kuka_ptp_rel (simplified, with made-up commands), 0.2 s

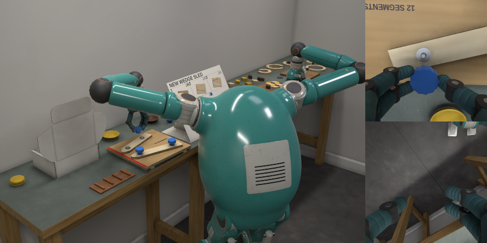R joints 137 119 -100 127 111 -98 -54, 318 -398 168, 0 0 -100, 0 100 0, 49, tips 0 -34 146, 12 32 147, -12 32 147. L joints 116 109 -97 127 -77 80 159, 358 376 80, -1 0 -100, -49 87 0, 28, tips 0 22 145, 12 -23 146, -12 -23 146. Torso joints 437. Base. Camera -1369 654 865, 88 -25 -40, -28 -96 0

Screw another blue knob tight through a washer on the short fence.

R: GRIP(49.2)
L: PTP_REL {A1 0.01, A2 0.05, A3 0.05, A4 0.22, A5 -0.01, A6 0.01, A7 0.18}
L: GRIP(12.8)
